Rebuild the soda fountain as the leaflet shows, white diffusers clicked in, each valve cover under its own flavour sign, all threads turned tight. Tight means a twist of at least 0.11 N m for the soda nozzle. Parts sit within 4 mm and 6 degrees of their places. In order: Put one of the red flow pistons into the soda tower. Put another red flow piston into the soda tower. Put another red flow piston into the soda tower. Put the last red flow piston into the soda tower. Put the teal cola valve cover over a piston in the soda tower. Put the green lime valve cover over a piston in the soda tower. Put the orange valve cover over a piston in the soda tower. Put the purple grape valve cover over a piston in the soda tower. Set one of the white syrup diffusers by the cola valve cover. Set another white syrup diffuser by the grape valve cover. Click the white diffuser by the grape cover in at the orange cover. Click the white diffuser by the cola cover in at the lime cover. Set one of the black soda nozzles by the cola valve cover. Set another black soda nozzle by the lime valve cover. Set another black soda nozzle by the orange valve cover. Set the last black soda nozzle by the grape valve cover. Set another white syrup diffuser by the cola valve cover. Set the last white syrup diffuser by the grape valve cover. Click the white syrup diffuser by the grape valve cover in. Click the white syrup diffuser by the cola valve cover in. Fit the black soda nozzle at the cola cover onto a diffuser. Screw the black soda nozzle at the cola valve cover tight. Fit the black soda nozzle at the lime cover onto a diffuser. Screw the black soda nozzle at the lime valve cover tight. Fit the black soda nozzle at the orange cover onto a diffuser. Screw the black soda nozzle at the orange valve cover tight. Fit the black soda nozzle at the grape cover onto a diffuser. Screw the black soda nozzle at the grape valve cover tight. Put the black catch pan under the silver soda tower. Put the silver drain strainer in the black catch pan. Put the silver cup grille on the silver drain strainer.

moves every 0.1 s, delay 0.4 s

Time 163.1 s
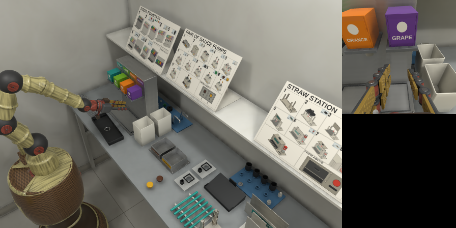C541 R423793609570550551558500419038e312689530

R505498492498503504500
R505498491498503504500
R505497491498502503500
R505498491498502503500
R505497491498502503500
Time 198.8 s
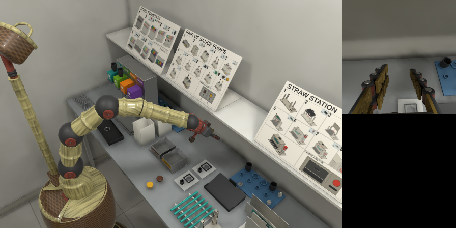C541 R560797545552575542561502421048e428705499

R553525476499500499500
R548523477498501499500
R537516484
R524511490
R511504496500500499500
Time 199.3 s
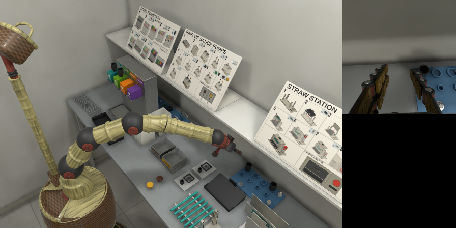C541 R590811530551576540561502421048e454727495

hold
hold
hold
hold
R499499501
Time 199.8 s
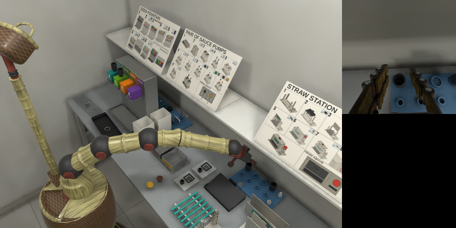C541 R607819522551577539560500420048e468746491

R499502500
R497509500
R496517500
R496520500
R496518500
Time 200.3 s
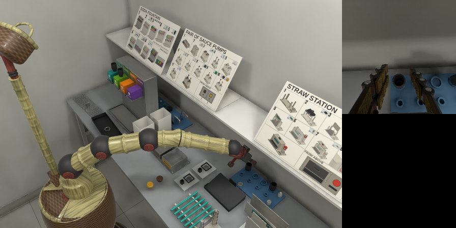C541 R607819522551577539560500420048e468747491

R497514500
R497510500499500500481
R497505500
R497502500500500500500
hold
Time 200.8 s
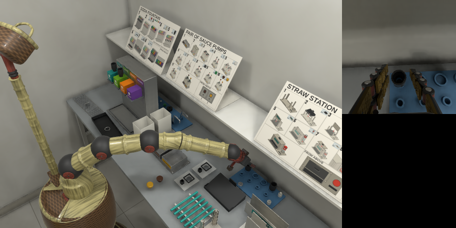C541 R607828522551577539560500420048e469750491

hold
hold
hold
hold
hold
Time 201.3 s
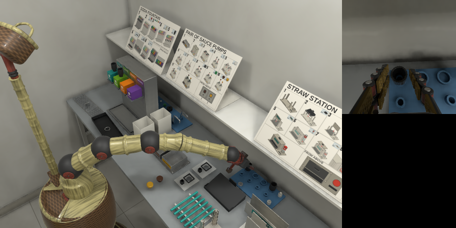C541 R606832522551577539560500420042e469751491

hold
hold
R497497501
R496497501
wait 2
R497484501
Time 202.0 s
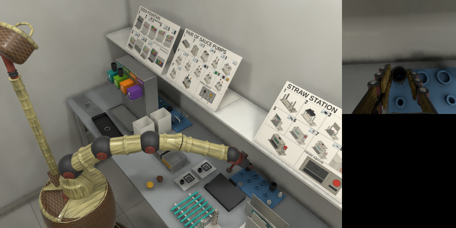C541 R607832522551577539560500420034e469751491

R494470502
R482461508
R467465514
R456466521
R449465523
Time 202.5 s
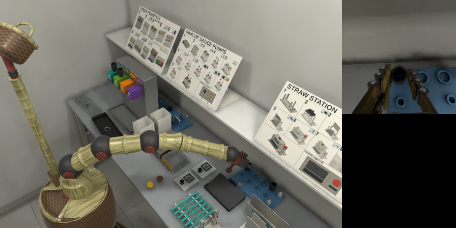C541 R606831522551577539560500420034e469750492

R445465525
R444467526
R444468527
R443469528
R443469528
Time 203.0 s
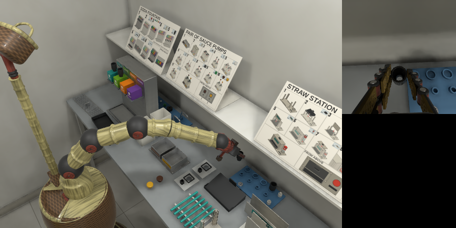C541 R590813530552576539560499420034e454727495

R443469528
R443469528
R443470529
R443471529
R444471530
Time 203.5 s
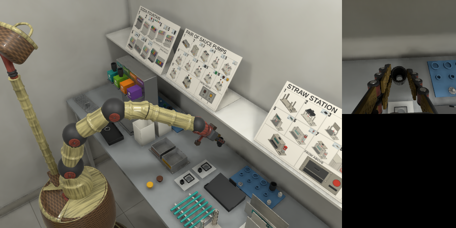C541 R562797543552576539560499420034e429706499

R444471530
R443471531
R444471531500499501500
R444472531
R444473531
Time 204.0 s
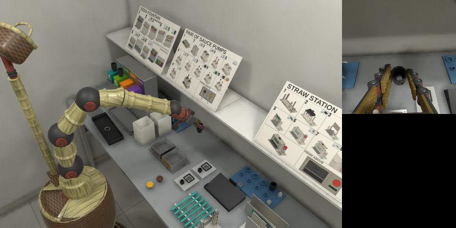C541 R533783558552576539560500420034e404692500

R444473532
R444473532
R445473533
R445474533
R445474534
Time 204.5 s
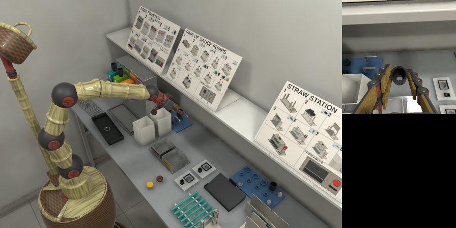C541 R504770574552576539560499420034e382685497

R445475534
R446476535
R448478536
R450480538
R453483541
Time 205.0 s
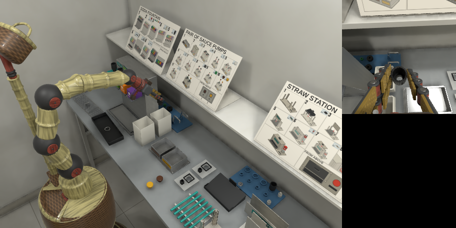C541 R476757591552576538560499420034e369682490

R455485545
R456488549
R457492551
R461497549
R467502543
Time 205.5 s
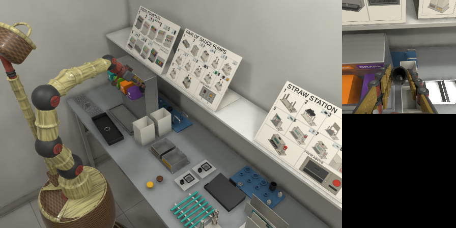C541 R450747610551577538560500420034e368682490

R478508529
R488512515
R496508503
R499502498
hold
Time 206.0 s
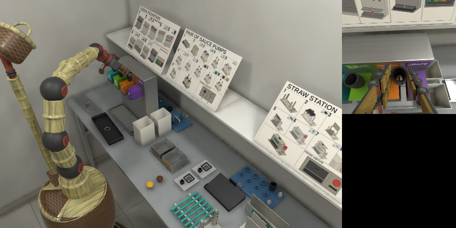C541 R429745635551577538560500420034e371683506

R500499499
hold
hold
R501498498
R502499497
